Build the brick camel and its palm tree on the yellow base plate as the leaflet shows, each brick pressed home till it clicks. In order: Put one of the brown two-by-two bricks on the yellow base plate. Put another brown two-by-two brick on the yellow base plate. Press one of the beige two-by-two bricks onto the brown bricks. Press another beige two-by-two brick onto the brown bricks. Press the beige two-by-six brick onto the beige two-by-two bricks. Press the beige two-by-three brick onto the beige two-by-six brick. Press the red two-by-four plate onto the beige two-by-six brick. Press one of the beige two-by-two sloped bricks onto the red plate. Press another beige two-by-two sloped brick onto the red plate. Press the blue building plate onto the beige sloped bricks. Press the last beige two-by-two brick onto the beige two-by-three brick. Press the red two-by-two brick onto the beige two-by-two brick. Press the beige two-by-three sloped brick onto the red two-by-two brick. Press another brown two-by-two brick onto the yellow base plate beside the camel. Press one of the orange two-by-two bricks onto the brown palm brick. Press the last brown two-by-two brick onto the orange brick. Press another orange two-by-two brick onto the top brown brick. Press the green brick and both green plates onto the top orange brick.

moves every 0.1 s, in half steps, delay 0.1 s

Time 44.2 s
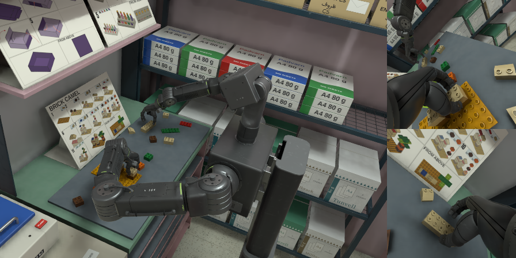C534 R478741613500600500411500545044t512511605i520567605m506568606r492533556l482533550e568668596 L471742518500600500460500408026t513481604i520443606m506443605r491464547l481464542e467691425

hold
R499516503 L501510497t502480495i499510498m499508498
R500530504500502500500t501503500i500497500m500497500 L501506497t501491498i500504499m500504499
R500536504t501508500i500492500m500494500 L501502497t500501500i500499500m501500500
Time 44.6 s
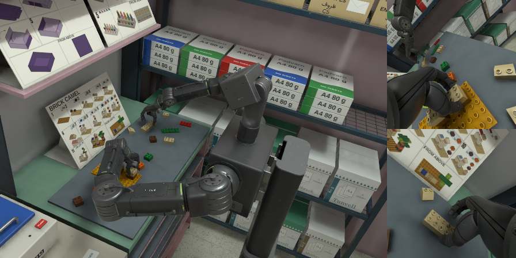C534 R478743614500600500411500545043t512511605i520567605m506567606r492533556l482533550e567669596 L471742518500600500460500408027t513482604i520443605m505443605r491464547l481464542e467691425

R500532500t500510500i500495500 L501500497m500499500
R502520499t500505500i500495500m500494500 L501496497t500501500i500498500m500498500
R502510496t500505500i500496500m500495500 L502490496t500501500i500498500m500498500
R502504496t501515496i499492498m499493497r500500499l501500499 L502478496t500503500i500496500m500496500
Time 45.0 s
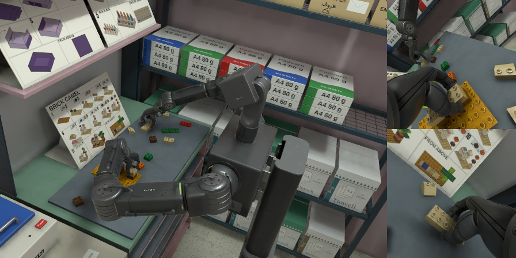C534 R478748614500600500411500546030t513518605i520560606m506560606r492533556l482533550e566671596 L470742518500600499460500408031t513484605i520440605m506440605r491464547l481464542e467691425

Rt503531488i499484495m499486494r500500497l501500498 L501468493t500507500i500492500m500493500r500501503l500501503
Rt505537482i498481493m499482492 L495458475t499504500m500493500l501503503
Rt504533485i498482494m499484493r500500497l501500498 L488454451r500501506l500501503
R501490493500498500500i498481494m499483493l500500498 L481464419r500501503l501501504
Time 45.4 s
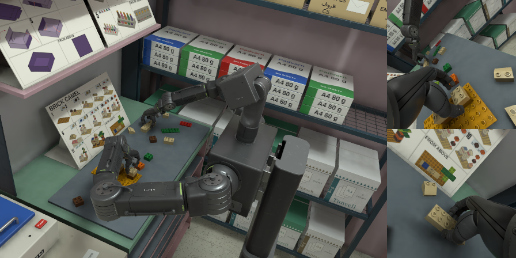C534 R478748614500600500411500546026t513521604i520559605m505560605r492533553l482533548e566671596 L470737516500600500460500408043t513489605i520433605m506434605r491465550l482467545e467689423

R498478485500494500500t503530488i498482495m500484494r500500498l500500498 L476478394m499499500
R494470462501482502500t503526490i499485496m500487495r500500498l500500498 L472492378r500500502l501501503e515490393
R492466438501470502500t502522493i499487497m500489497r500500498 L473502371e524492388
R489470419500460500500t502519494i499489497m499490497r500500498l500501498 L473508371e530492391
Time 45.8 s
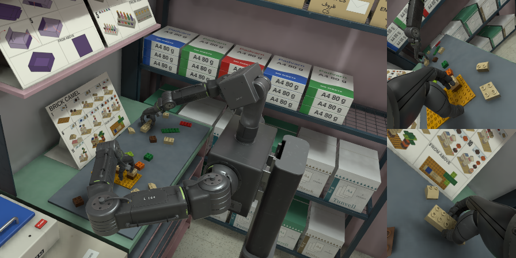C534 R477745611500600500408500540026t512521604i520559605m505559605r492533551l482533546e567670596 L466733499500600500460500408044t512489605i520432605m505432605r491466553l482467549e468686408

R489474412500456500500t502516496i499490498m500492498r500501498 L472512371499498498500r500500502l500500501
R487478408500454500500t501514496i499492498m500493498 L471518372
R487480408500454500500t501513497r500501499l500501499e482488496 L471522376
R486480407500454500500r500501499 L474526386
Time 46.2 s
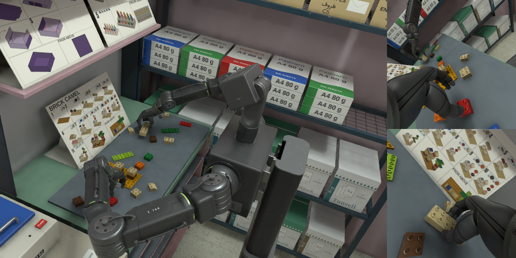C534 R475740594500600501401500513027t512520604i520559605m506560605r492534548l482534544e567668596 L460736475500600500461500408044t512489605i520432605m505432605r491466555l482467550e476685386

R486480407500454500500t502518495i499490498m499491498 L479528402
R486482407498454501500t503524492i499488497m499489496 L486530430
R487482408497454499500t503525492i498487497r499501499 L492528458
R487484408499454498500i498488497 L498520480
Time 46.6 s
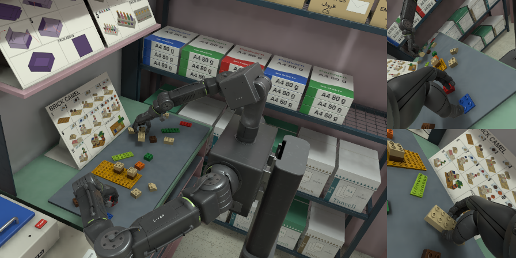C534 R472738581500600501401500489026t512520604i520559605m505559605r492535548l482535543e565666595 L457740462500600500461500408044t512489605i520432605m505432605r491466555l482467550e481685378

R487484408500452500500t503523493 L501510493
R489484407500452500500t503522493i499489497m500490497e461494488
R489486407498454501500t502520494m500491497
R489486407498454501500t502519495i499490498m500492498
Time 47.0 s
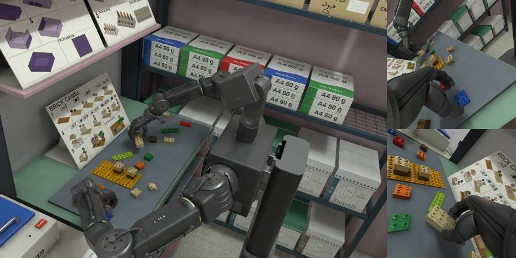C534 R470735565500600501408501462026t513520604i519559605m505559605r491536547l482535543e559666594 L457742461500600500461500408044t512489605i520432605m505432605r491466555l482467550e482686377

R487486408498454501500t501518495i499491498m500493498
R488486410500454500500t501517496
R487488408500454500500t501516496i499491498
R487488408498454501500t502515496i499492498m499493498e444508474
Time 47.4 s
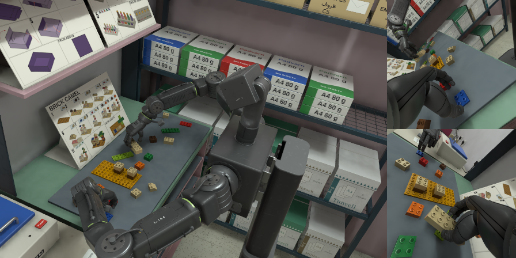C534 R467733548500600501423501436027t512520605i520559606m506559605r491536547l482535543e550667590 L457742461500600500461500408044t512489605i520432605m505432605r491466555l482467550e482686377

R487490408497454499500t502514496m499494498
R488490410497454499500
R490492409500454500500t501518495i499491497m500492497
R488496410500454500500t502523493i499488497m500490497
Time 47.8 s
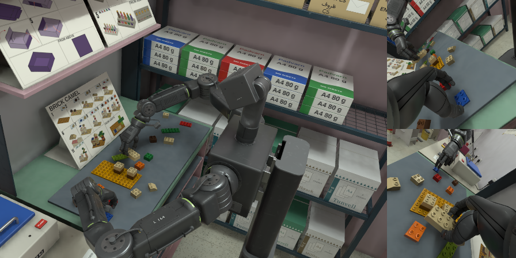C534 R465732534500600500441500419027t513520604i519559605m505559605r491536547l482535543e543668587 L457742461500600500461500408044t512489605i520432605m505432605r491466555l482467550e482686377

R489502416500458500500t502526491i499487496m500489496
R492514438498470501500t503528490i499486496m499487495
R498522464498482501500e471516477
R501518486t503526491m499488496e487508489
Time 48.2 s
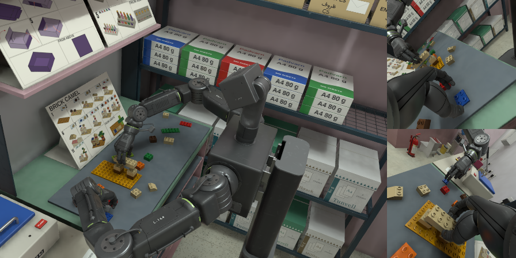C534 R463733521500600500460500408026t512520604i520559605m505559605r491536547l482535543e533671580 L457742460500600500461500408044t512489605i520432605m505432605r491466555l482467550e482686377

R502510496t503524492i498487497m500489496e492504493
Rt502521494i499489497m500490497e499504498
Rt502519494i499490497m500492497
Rt501516496i499491498m500493498
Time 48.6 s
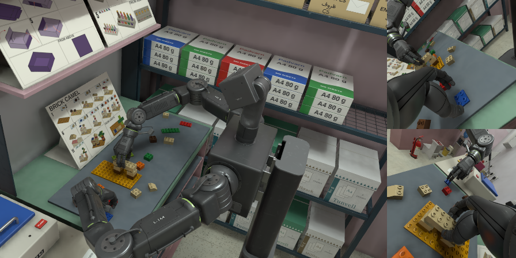C534 R463735520500600500462500407026t512520604i520559605m505559605r491536547l482535543e532672579 L457742461500600500461500408044t512489605i520432605m505432605r491466555l482467550e482686377

Rt501515496i499492498
Rm500493498
hold
R505500504t502519495i499489498m499491497 L504498502
Rt502523493i499488497m499489496
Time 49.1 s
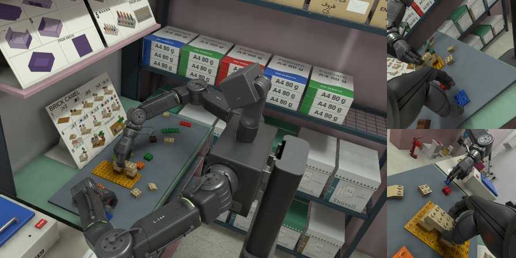C534 R463735520500600500462500407027t512520604i520559605m506559605r491536547l482535543e532672579 L457742461500600500461500408044t512489605i520432605m505432605r491466555l482467550e482686377

hold
Rt502522493m500490496
Rt502521494m500490497
hold
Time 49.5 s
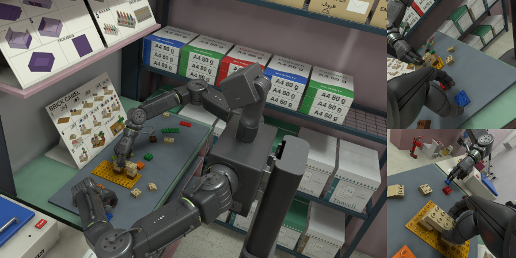C534 R463735521500600500462500407026t512520604i520559605m506559605r491536547l482535543e532673579 L457742461500600500461500408044t512489605i520432605m505432605r491466555l482467550e482686377

Rt502520494i498489497m499491497
Ri498490497
Lt500504501i499495501m500507498
Lt500511501i496487501m499519488
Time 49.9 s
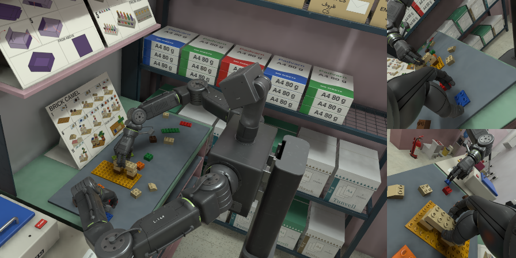C534 R463735521500600500462500407027t512520604i519559605m505559605r491536547l482535543e532673579 L457742461500600500461500408045t512490605i520431606m505434604r491466555l482467550e482686377

Lt500517499i495482499m499527472
Lt500517498i494485497m501522463
Lm501511475
hold
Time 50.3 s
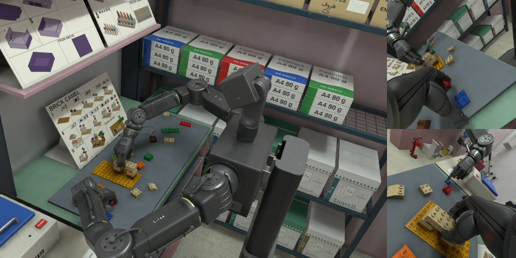C534 R463735521500600500462500407027t512520604i519559605m505559605r491536547l482535543e532673579 L457742461500600500461500408058t512508604i514413605m505462571r491466555l482467550e482686377

Lm500501495
hold
hold
hold
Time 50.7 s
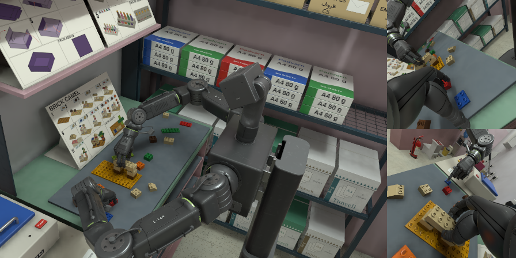C534 R463735521500600500462500407027t512520604i519559605m505559605r491536547l482535543e532673579 L457742461500600500461500408060t512511603i513412604m505464563r491466555l482467550e482686377

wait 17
Rt501521494i500489497m500491497
hold
Lt500493501i500503501
R504498500 L501496502t501490499i500508499
R506500499t502519494 Lt500487494i500512493
